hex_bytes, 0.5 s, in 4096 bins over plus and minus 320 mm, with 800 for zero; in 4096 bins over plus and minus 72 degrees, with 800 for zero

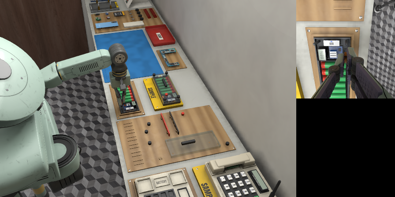R -122 893 995, 0 100 -1, -97 0 -24, 4. Base. Camera 1783, 0 67 75, 100 0 0

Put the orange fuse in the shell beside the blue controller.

7ED809869800800800FFF800800800
